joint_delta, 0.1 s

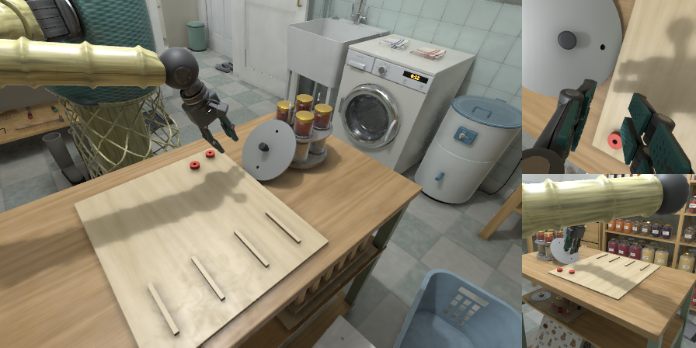R joints 104 52 73 114 97 57 -104, 720 -132 123, 18 36 -91, -25 -88 -40, 40. Torso joints 631. Base. Camera 1171 -624 565, -41 64 -65, 82 57 3

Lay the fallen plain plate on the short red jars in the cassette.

R463505527471527421427500 B500500500
